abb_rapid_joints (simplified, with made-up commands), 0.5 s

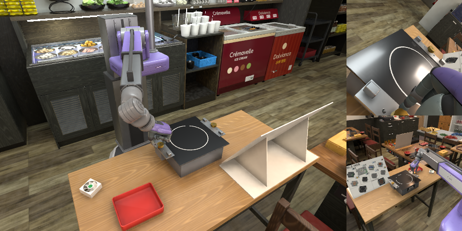R joints 26 85 258 33 -101 -116, 697 -213 115, 1 -1 -100, -2 100 -1, 4, tips 16 30 122, 16 66 123, 7 32 71, -8 28 65, -17 31 57. Torso joints 706. Base. Camera 1265 -534 668, -70 47 -54, 56 83 0
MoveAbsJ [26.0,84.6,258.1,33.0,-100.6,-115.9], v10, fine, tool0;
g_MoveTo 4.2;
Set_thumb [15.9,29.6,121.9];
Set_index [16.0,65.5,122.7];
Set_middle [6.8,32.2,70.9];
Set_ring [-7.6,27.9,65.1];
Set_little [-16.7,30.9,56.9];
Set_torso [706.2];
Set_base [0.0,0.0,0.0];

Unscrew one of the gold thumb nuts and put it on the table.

MoveAbsJ [23.3,84.8,297.6,24.6,-113.1,-136.6], v400, fine, tool0;
g_MoveTo 0.0;
Set_thumb [16.3,43.1,117.7];
Set_index [17.3,54.7,120.8];
Set_middle [6.7,31.9,71.4];
Set_ring [-7.8,27.7,64.5];
Set_little [-16.2,30.9,57.9];
